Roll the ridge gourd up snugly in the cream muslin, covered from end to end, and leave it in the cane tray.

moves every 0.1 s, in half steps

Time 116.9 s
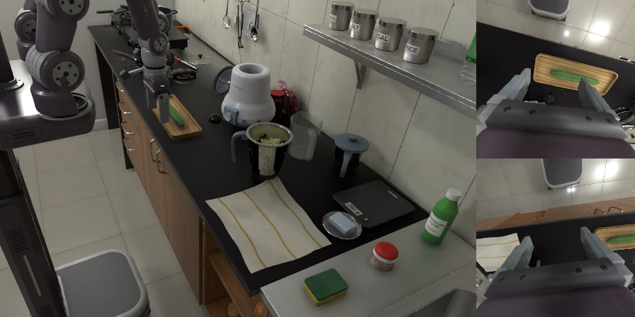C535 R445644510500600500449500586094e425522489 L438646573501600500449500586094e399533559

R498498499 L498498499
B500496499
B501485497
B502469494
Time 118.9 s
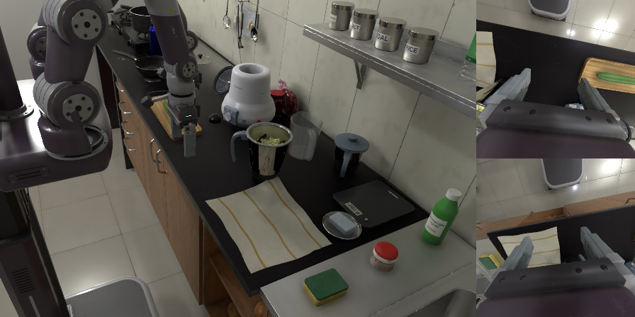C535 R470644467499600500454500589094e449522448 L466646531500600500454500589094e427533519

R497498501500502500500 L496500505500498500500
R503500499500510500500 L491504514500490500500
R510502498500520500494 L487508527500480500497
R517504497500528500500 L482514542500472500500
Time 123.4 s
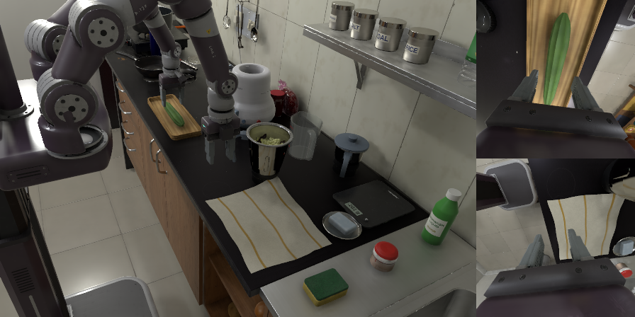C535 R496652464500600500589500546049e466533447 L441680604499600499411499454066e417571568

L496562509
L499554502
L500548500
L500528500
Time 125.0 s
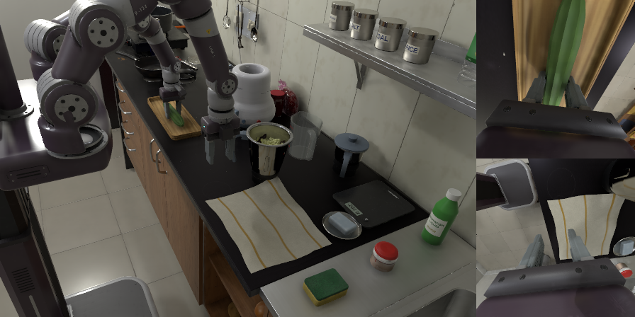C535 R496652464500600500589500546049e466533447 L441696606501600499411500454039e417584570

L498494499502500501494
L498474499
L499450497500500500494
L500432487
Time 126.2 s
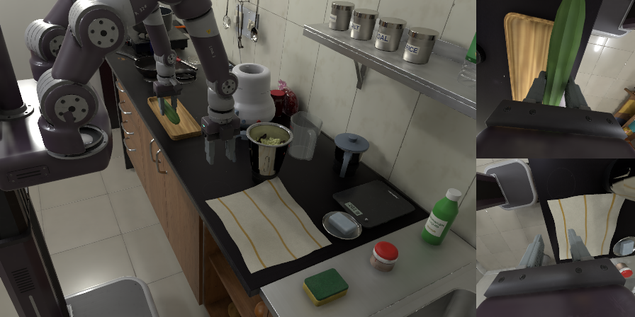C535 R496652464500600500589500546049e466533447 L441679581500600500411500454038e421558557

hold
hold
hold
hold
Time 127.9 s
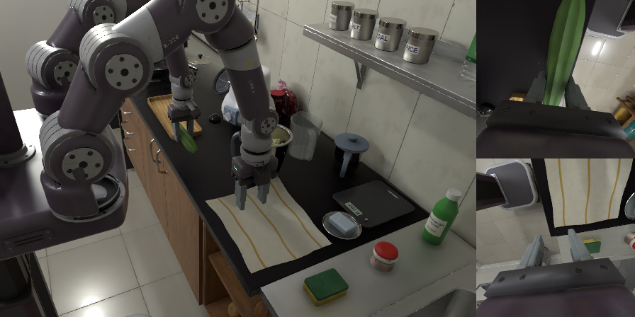C535 R519652416500600500589500546049e489533398 L463679530500600500411500454038e444558508

B498437500
B498443499
B498451499
B499460500
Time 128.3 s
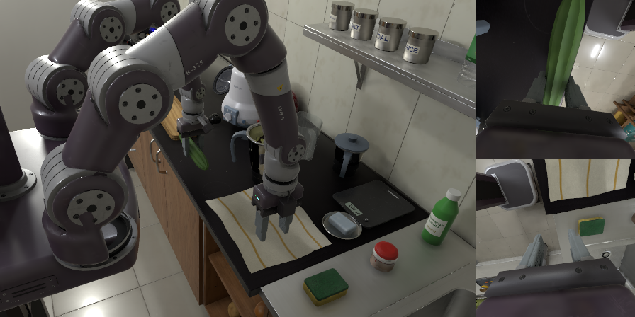C535 R528652395500600500589500546049e499533377 L473678509500600500411500455038e454558486

B499471500
B499482500
hold
hold
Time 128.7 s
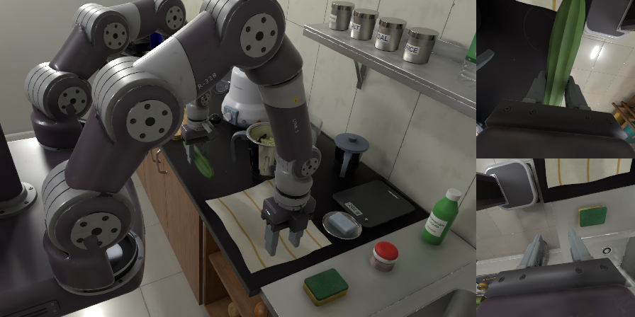C535 R533652385500600500589500546049e503533369 L478678499500600500411500454038e458558479

hold
hold
hold
L501496494
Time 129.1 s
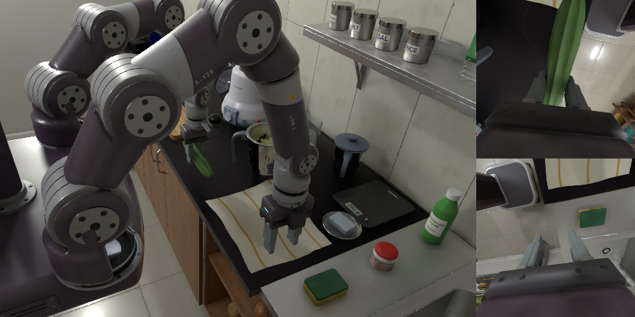C535 R532652386500600500589500546049e503533369 L477679501500600499411500454038e458558479

hold
hold
hold
R502516519500500500505
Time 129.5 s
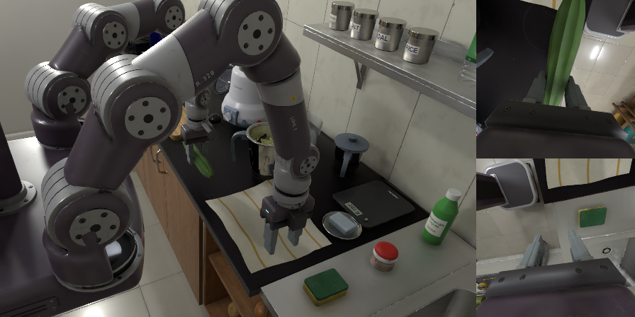C535 R532652386500600500589500546049e503533369 L477679500500600500411500455038e458558479

R509536542500500500510
R515556562
R518564575500500500506
R518570581
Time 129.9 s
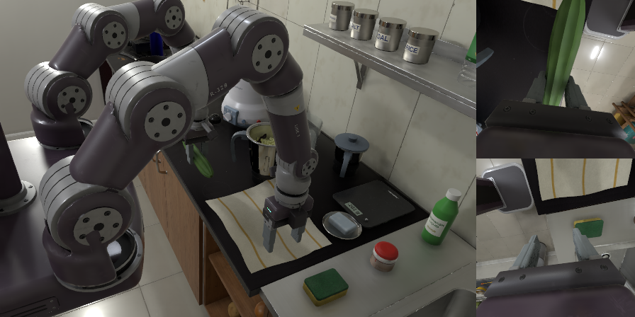C535 R535662398500600499589501546065e508543378 L477679500500600500411500455038e458558479

R519572584503502499506
R519572584
R519570584503500497506
R519570584
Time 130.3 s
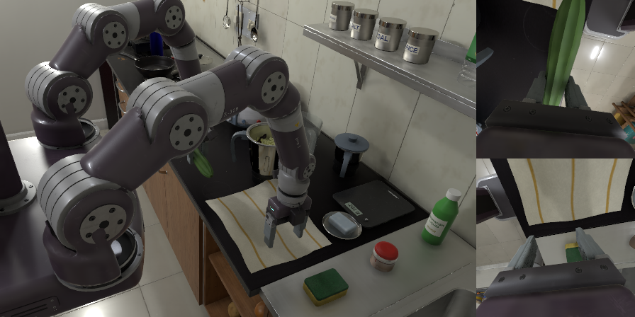C535 R539677415500600499589501545077e511561390 L477679500500600500411500455038e458558479

R518570579503500499503
R515566567
R511562552
R506554529
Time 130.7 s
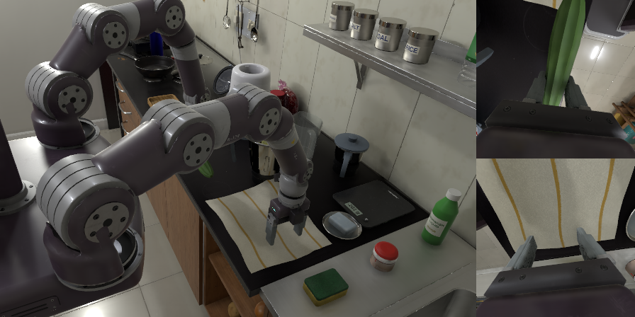C535 R542690429499600499589501545080e511580398 L477679500500600500411500455038e458558479

R502546510
R500528500
hold
hold
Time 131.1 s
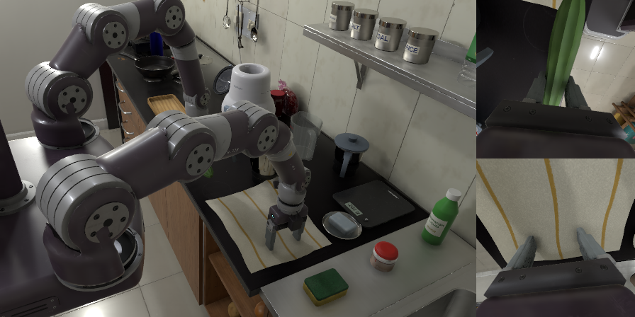C535 R543698431500600499589501545080e511588398 L477679500500600500411500455038e458558479

hold
R499500497
R500504496
R500508496
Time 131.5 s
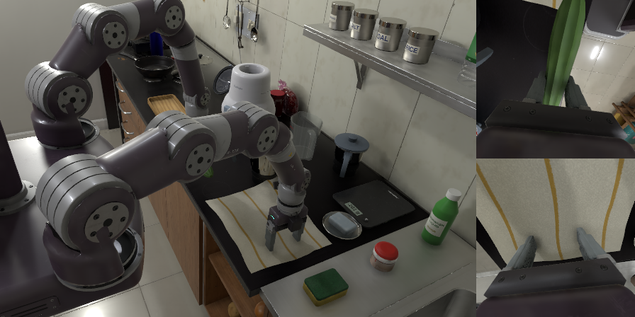C535 R543699431500600500589500545080e511588398 L477679500500600500411500454038e458558479

R499510497
R499498497
hold
hold
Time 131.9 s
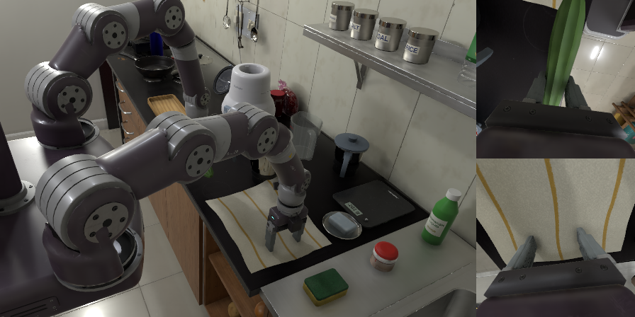C535 R543699431500600500589500545080e511589398 L477679500500600500411500455038e458558479

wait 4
R499500497
R499502497
R502504490
R507504481
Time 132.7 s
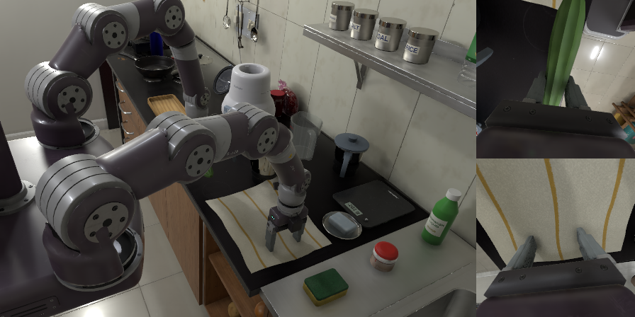C535 R543699431500600500589500545080e511589398 L477679500500600500411500455038e458558479

R510502474
R511504472
R508504477
hold
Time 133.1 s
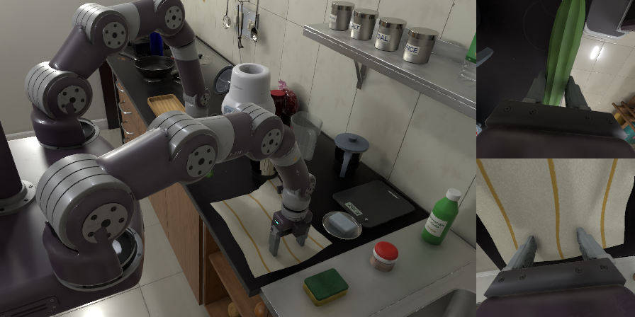C535 R545699427500600500589500545080e513588396 L477679500500600499411500454038e458558479

hold
hold
hold
L499510522
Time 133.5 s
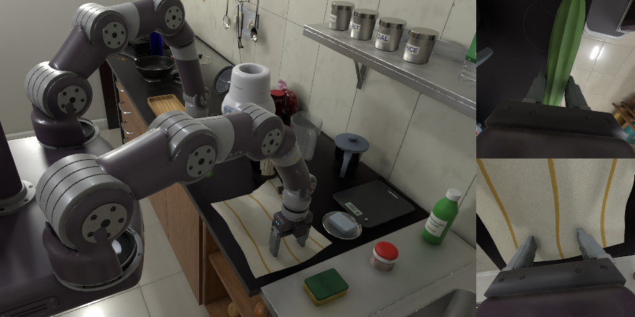C535 R546699427500600500589500545080e513588396 L477679501500600500411500455038e458558479

L495526548
L493542572
L493548581
L494548565
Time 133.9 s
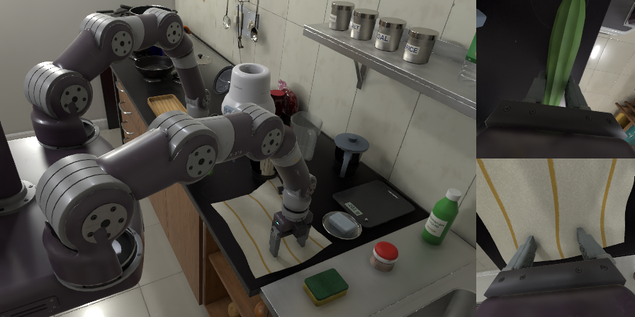C535 R546699427500600500589500545080e513588396 L477687514500600499411499455038e456569487

L497542540
L499540517
L499538502503500499521
L499524497
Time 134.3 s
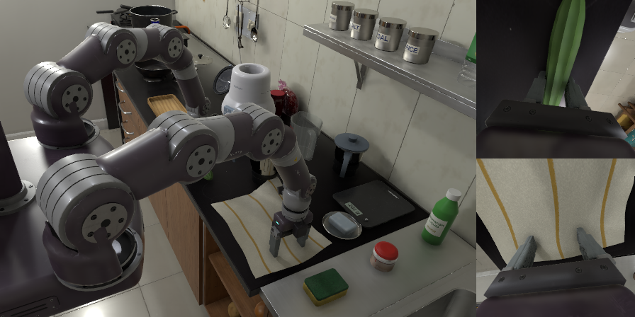C535 R546699427500600500589500545080e513588396 L476696520500600499411500454038e455579490

L499502497502502501500
L499470497
L500444496
L504428491503504499500
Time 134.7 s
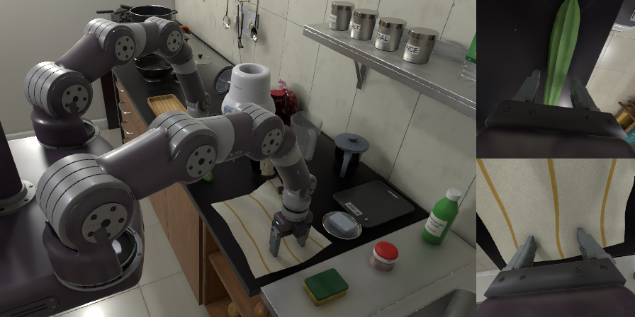C535 R546699427500600500589500545080e513588396 L476690519500600500411500455059e455575489

L508428482503510497504
L515446467506520496500
L521468455510530493500
L524480447512536492500
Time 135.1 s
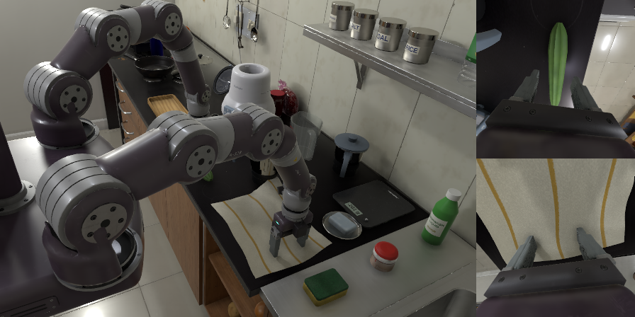C535 R546699427500600500589500545080e513588396 L480681513504600506405506471063e456563484

L526482444512536492505
L527482442512536492500
L528482445512536492500
L528482445513536491500
